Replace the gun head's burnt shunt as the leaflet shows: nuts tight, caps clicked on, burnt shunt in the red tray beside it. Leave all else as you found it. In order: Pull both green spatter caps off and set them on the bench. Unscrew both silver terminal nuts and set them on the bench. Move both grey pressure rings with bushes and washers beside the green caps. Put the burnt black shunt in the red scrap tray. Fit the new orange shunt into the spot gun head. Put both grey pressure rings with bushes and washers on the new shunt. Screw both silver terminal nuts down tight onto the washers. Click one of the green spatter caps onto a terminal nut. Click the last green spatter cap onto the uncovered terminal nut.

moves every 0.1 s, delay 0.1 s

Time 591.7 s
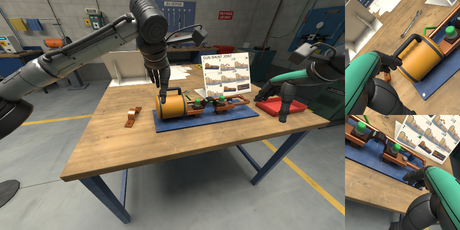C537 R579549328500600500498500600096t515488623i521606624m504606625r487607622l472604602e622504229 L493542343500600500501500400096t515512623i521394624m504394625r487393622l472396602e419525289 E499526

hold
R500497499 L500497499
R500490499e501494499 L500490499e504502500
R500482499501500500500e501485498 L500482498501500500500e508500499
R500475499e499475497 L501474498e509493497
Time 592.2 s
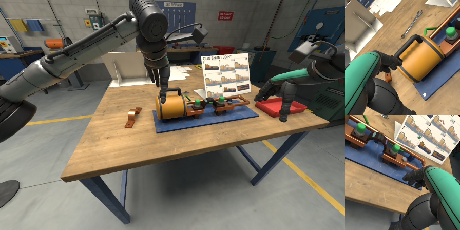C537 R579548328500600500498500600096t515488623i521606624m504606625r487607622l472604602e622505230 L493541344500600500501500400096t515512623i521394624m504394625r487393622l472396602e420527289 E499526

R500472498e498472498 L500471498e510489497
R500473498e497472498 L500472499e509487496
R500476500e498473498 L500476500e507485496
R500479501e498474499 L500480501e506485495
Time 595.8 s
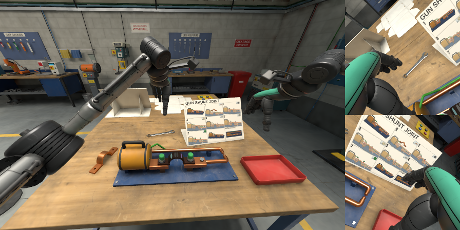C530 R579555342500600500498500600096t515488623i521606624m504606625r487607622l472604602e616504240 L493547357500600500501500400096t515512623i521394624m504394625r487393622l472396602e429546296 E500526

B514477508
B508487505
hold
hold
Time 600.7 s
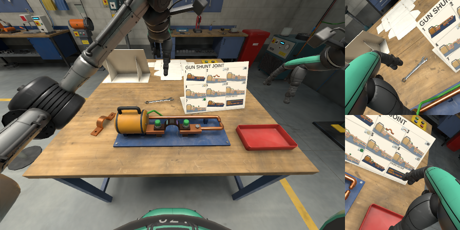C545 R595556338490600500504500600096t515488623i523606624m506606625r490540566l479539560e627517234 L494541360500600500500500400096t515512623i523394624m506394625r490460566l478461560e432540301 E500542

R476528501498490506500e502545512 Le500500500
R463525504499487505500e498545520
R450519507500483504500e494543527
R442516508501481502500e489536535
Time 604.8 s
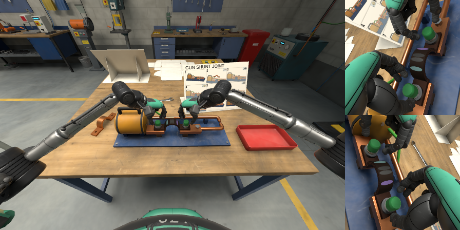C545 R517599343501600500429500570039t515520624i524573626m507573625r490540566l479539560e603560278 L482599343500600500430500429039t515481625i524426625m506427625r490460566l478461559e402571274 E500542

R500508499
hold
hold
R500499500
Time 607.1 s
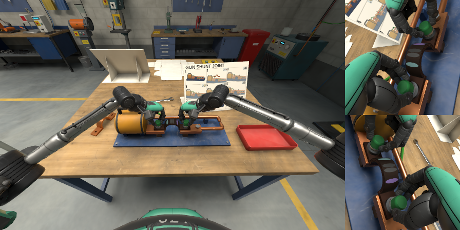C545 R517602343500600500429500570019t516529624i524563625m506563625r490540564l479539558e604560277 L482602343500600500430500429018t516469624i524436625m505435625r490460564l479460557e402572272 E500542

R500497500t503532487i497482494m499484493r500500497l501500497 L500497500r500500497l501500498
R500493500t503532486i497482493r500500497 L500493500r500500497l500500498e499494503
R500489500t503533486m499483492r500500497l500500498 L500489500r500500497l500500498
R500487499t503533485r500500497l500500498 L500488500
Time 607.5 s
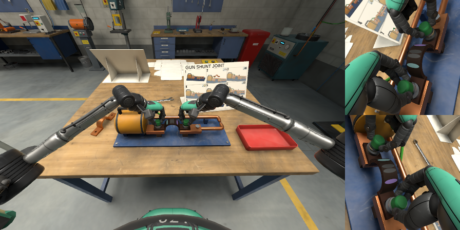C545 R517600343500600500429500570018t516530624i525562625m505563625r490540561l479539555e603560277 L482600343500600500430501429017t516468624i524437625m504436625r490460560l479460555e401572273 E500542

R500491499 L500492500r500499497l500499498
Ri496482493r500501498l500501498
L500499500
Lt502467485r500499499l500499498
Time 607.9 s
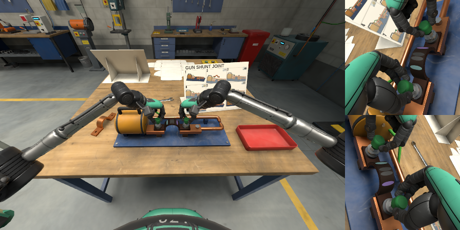C545 R517598343501600500429500570017t515530624i524562625m504562625r491540558l479540552e604559278 L482598343500600500430500429017t516468624i524436625m504436625r490459557l478459552e401570274 E500542

Rm501483492r499501499l500501499
R500499499t503530487i497483493m501485493 L500499498t502470487i497517494m501517493r499499499
R500497492t502525491i497485495m501487495l500501499 L499497491t502475490i497514495m501514494r499499499
R500497482t501522493i498487496m500489496r500501499 L497497482t501478492i497512496m501513495
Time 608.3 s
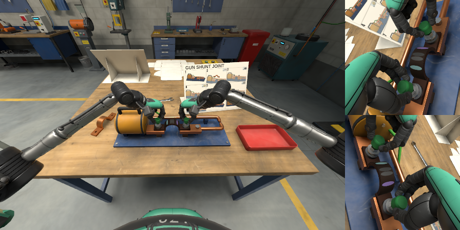C545 R517597342501600500429500570018t515530624i524562625m506563625r490541557l478541551e604559278 L482597343500600500430500429017t515468624i525437625m505435626r490458556l478458551e401570274 E500542

R500503469t501519494i498489496m500490496 L494503469t501481493i497511496m500512495
R500513460t501518494i498489496m500491496r500502499 L492512459t501482494i498510497m500511496r500499500
R500525457t502517495i498491497 L492524457t502483494i498509497m500510496
R500533461t502516495 L493532460499501500500t502483495i499508498
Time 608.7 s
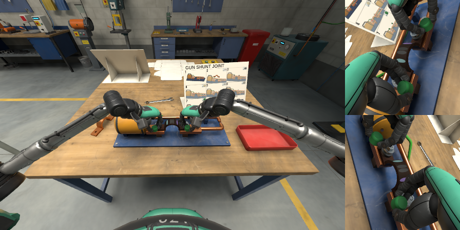C545 R517600330500600500429500570019t514529624i524562625m506563625r490543556l478542551e608559273 L479600330500600501430501429019t514470624i524437625m506435626r490457556l478458551e395570267 E500542

R500538465t502515496m500492497 L494538465t502484495m500509496
R500540468i498492498m500493498 L495539468
R500539471 L495538471499500500500t502485496
R501536476t501515496 L496535476m500508497
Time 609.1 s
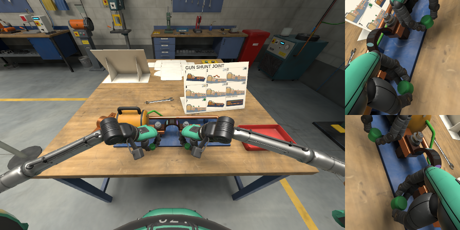C545 R517615316500600500429500571020t515528624i524562626m507563626r490543556l478542551e612564264 L477615316500600500430500429019t515470624i524437625m506435625r490457556l478458551e388571254 E500542

R500529485 L497529485
R500522494 L499522494
R500512499t502514496i499492497 L500512499i498507498
hold
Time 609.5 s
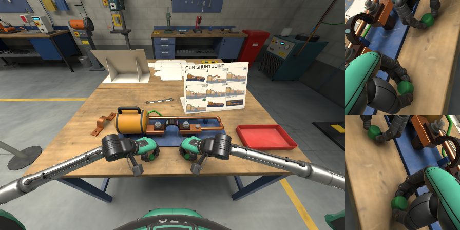C545 R517626311500600500429500570020t515528624i523562626m507563626r490543556l478542551e612568260 L476626311500600500430500429019t515470624i524437625m506436625r490457556l478458551e387572249 E500542

L500501500
hold
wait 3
R500501500
hold
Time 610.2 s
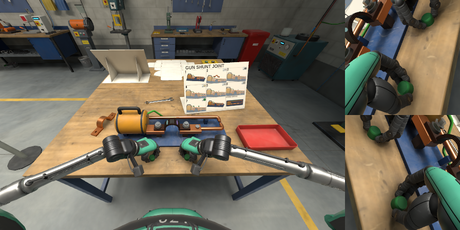C545 R517627310500600500429500570019t515528624i524562625m507563626r490543556l478542551e612568260 L476627311500600500430500429019t515471624i523437625m506436625r490457556l478458551e387572248 E500542

hold
R500501500500499500500t501511498i499495499m500495498 Lt501489497i499505498m500506498
Rt500504499i500498499m500498499 L500499500500499500500t500496499i500502499m500502499
Rt500499500i500501500m500501500 Lt500501500i500499500m500499500
Rt500499500i500501500 L500500500500500500500t500501500i500499500m500499500
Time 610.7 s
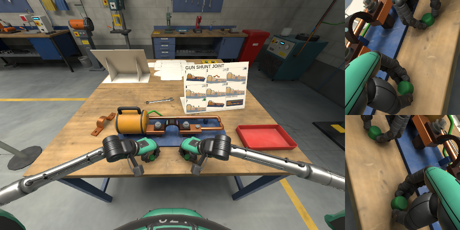C545 R517627311500600500428500570021t515527624i524563625m507563625r490543556l478542551e612568260 L476627311500600500430500428021t514471624i524436625m506435625r490457556l478458551e387572248 E500542

Rt500498500i500502500m500502500 Lt500502500i500498500m500498500
R500499500t500498500i500503500m500503500 L500498500t500502500i500498500m500498500
R500489500t500495500i500508500m500508500r500499501l500499501 L500489500t500505500i500494500m500494500r500501501l500501501
R500479500t500490500i499513500m500514500r500499502e503491505 L500479500t501510500i500489500m500490500r500500503
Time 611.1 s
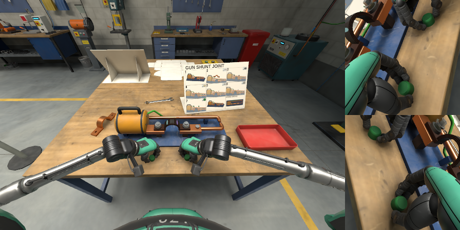C545 R517627310500600500428500570026t515525624i524565625m507566625r490543556l478542551e612568260 L476626311500600500430500429026t514474624i524434625m506432626r490457556l478458551e387572248 E500542

R500473501t500486500i499515500m500516500r500498506l501498505e504489506 L500474500t501514500i500485500m500486500r500501504l501502505
R500476500t500483500i500516500m500516500r500499504l501499504e503491505 L500476500t500517500i500483500m500484500r500503505l501501503
R500485500i500513500m500512500r500499507l500499503 L500485500t500514500i500487500m500487500r500502506l501501506
R500494500r500499505l501498503 L500494500t500508500
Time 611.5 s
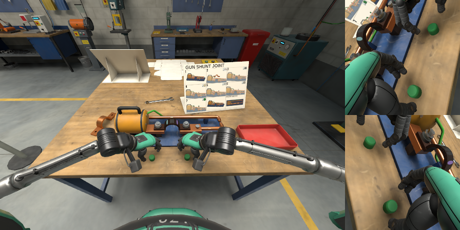C545 R517617310500600500428500570061t515508625i524584626m507585626r490541561l479540555e614564261 L476616311500600500430500429060t515490625i524415626m506415626r490460561l478460555e386570250 E500542

Ri500503500r500499503l501499503 Lr500499503l500501504
Rr500500502 Lr500500502
hold
Rl500500501 Lt500501500i499499500m500501500
Lt500504500i498495500m499513497
Lt500510500i495489500m499534481
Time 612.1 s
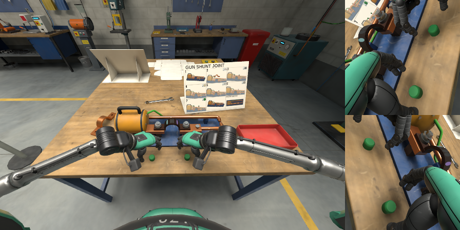C545 R517616310500600500428500570071t515504624i524589625m507589625r490540566l479539558e614563261 L476616311500600500430500429070t515496625i524411625m506410626r490460566l478461559e386569250 E500542

Rl500501501 Lt500514499i493486499m500540463
Lt500512498i494489498m501530459
Lm501513472
hold
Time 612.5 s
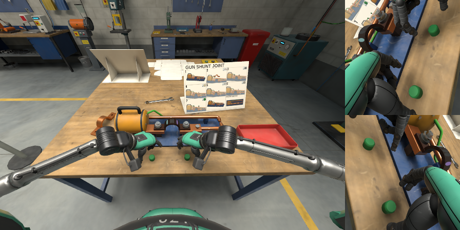C545 R517616310500600500428500570071t515504624i524589625m507589625r490541566l479539560e614564261 L476616311500600500430500429070t515510624i517396624m506453590r490460566l478461559e386569250 E500542

Lm500501494
Lm500500496
Ri499501500m500499500
Rt500497500i498505500m499487497
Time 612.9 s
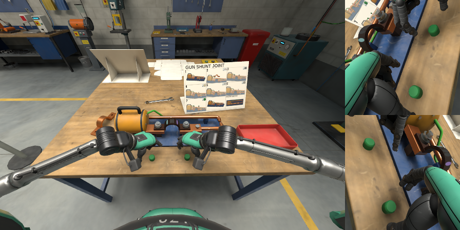C545 R517616310500600500428500570071t515504624i524589625m507589625r490541566l479539560e614564261 L476616311500600500430500429072t515512623i516394624m506457576r490460566l478461559e386569250 E500542

Rt500491500i495511500m498466481
Rt500486499i493514499m499460463
Rt501488499i494510498m501470459
Rm501488472
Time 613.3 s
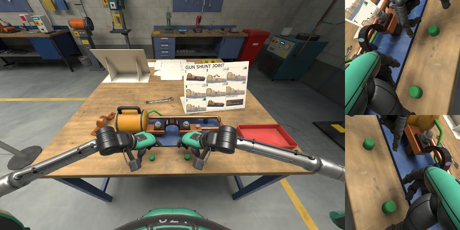C545 R517616310500600500428500570068t515495624i519601625m505556606r490541566l479539560e614564261 L476616311500600500430500429072t515512623i516394624m506457575r490460566l478461559e386569250 E500542

hold
Rt500499500m500499494
Rm500500496
hold
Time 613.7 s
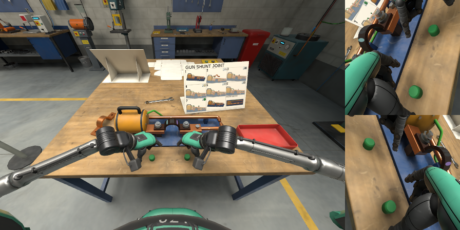C545 R517616310500600500428500570071t515488623i515605624m506544577r490541566l479539560e614564261 L476616311500600500430500429072t515512623i516394624m506457575r490460566l478461559e386569250 E500542

R500494500t500505502i500489502 L500492501t500489502i499505502
R500485501t500511502i500484502 L500480503t500484502i499511502
R500478505500505500500t500513501i500485501 L501474508500509500500t500484501i500511501
R500476511500512500500t500512500i500489500 L502478513500523500500t500489500i500512500
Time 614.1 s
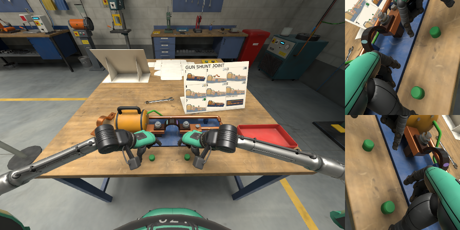C545 R517614310500600500428500570062t515493624i515595626m506544575r490541566l479539560e614563262 L476612311500600500430500429060t515503625i515400625m506457575r490460566l478461559e385569251 E500542

R499478518500521500500t500509500i500489500 L503483520500536500500t500490500i500511500
R499482524500530500500t499511500i499489500 L503485525500545500500t500488500i500512500
R499485527500536500500t500511500i500489500 L504485527500549500500t500487500i500512500
R500487527500539500500t500510500i500495500 L505487526500550499500i500512500
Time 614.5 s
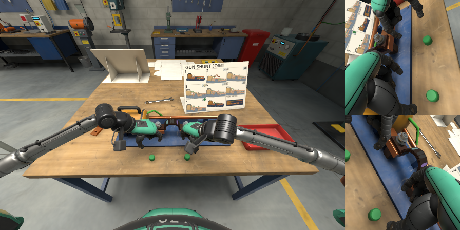C545 R517605317500600500449500586040t515507625i515580626m506544575r490541566l479539560e610564267 L477605318499600500406499466037t515488625i515415625m506457575r490460566l478461559e389566261 E500542

R500488527500540499500t500509500i500495500e466511528 L505488526500550499500t500500499i500503500m500500499
R500488530500540499500t500499499i500496499 L505488529500550500500t501495499i501507499m500500498r500500498l501500499
R500488534501538499500t500504499i500490498m500500498r500500498l500500499 L506489533501549500500t500498500i500503500m500499500r500500501l501500500
R500490536500536499500i500499500m501500500r500499500l500499500 L506491537501548501500t500498500i500505500m500499500r501500500
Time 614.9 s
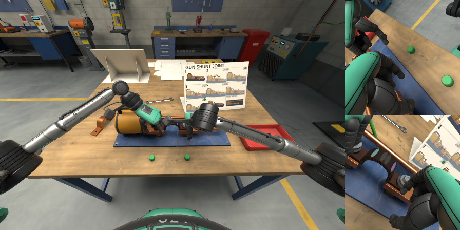C545 R517600328499600499502501600026t515518625i515573626m506544575r490541566l479539560e597569277 L479600329500600500406500534025t515481624i515425625m506457574r490460566l478461559e404566279 E500542

R500492532500532499500i500499500 L506493534500543501500i499500500m500500501r500500501l500500501
R500494525500525499500t501508499i501495499m500500499r500500499l500500499 L505494526500535501500t500497500i500504500e546469530
R500497514501516499500t500499500i500501500m499500500r500501500l500501500 L502497515501523501500t500500501i500499500e528475518
R499498506t499500501i499503501 Le511486508
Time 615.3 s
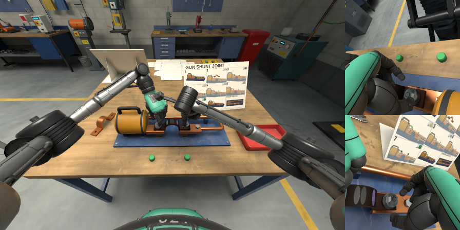C545 R517597341499600499544501590020t515521624i516569625m507544574r490540566l478539559e582571285 L482597341501600498442502581021t515478624i515428625m506457574r490460566l479461560e426557295 E500542

Rt499498501i499505501m500500501r500500501 L499500501t500501500
R500500499500500500500
L500500500
R501501500t500504500i500497500 L501501500t500496500i500502500
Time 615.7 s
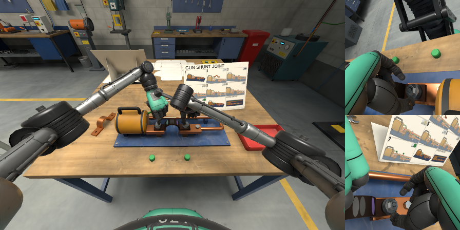C545 R517597343500600500550500587022t515521624i515572625m506544574r490540566l478540560e580571287 L482596343500600500450500586021t515478625i515427625m506457574r490460566l479461560e429554298 E500542

R500505501 L501506500500501500500i500504500
R499510500t501508499i501493499m500500499r500500498l501500499 L502511500500502500500t500496500i500504500
R499513500t500501500i500499500m500500501r499500500l501500500 L501513500i500502500
R500511500t500505499i500495499m500500499r500500499 L501511500t500493499i500506499m500500499r500500499l500500499
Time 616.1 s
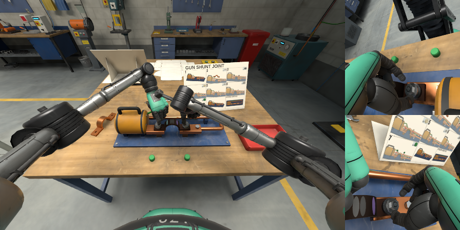C545 R517599343500600500550500587016t515525624i516568625m506543574r490540566l479540559e580571286 L482599343500600500451500587016t515475625i515430625m506457574r490460566l479461560e430554297 E500542

R500507500t499499500i499500500m500500501r500500501 L500507500t500499500i500501500m500499500r500500499l501500500
Rt500504499i500496499m500500499 Lt500494499i500506499m500500499l500500499
Rt500498501i500501501m500500501 Lt500503500i500499500m500500501r500500501l500500501
hold
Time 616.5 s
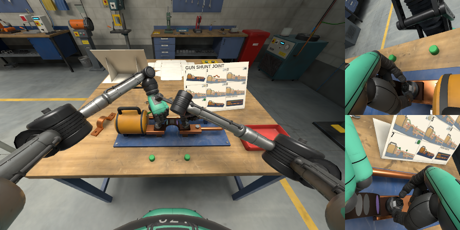C545 R517602343500600500550500587011t515529624i515565625m506543574r490540566l479539559e580573285 L483602343500600500451500587009t515470624i516435625m506457574r490460565l479461559e430556297 E500542

Li499498501
hold
Rt500504500i500496500 Lt500498500i500501500
Rt500507500i500494500 Lt500496500i501506500
R501500500500499500500i500494500 L500500499500499500500t500496500
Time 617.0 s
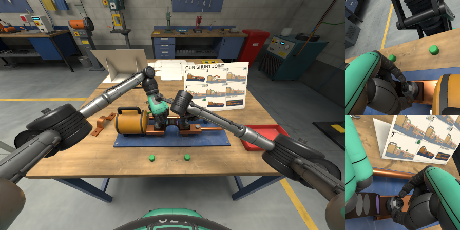C545 R517602343500600500550500587013t515527625i516566626m506543574r490540566l479540559e580573285 L483602343500600500451500587013t515473624i515433626m506457575r490460566l478461560e430556297 E500542

Rt500506500i500493500 Lt500496500i500505500
Rt500505500i500498500 Lt500497500i500501499
R500499500500498500500t500507498i501492498m500500499r500500499 L500500500500498500500t499497500
R500500500500495500500t501513495i503485494m500500497r500500497l500500497 L500500500500494500500t500497501
